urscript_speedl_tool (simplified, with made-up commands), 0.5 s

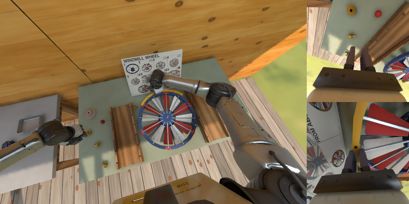R 20 685 346, 0 100 0, 40 0 -92, 13. L -391 606 39, 1 100 0, 79 0 62, 18. Base. Head -15 69. Camera 801, 0 93 36, 100 0 0

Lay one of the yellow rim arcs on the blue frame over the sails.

right: speedl(in_tool([-0.001, 0.002, 0.019, 0.00, 0.00, 0.02]), a=5)
right: rq_move(255)
left: speedl(in_tool([0.000, 0.000, 0.000, 0.00, 0.00, 0.00]), a=5)
left: rq_move(206)
set_base([0.000, 0.000, 0.000])
set_head([0.00, 0.00])
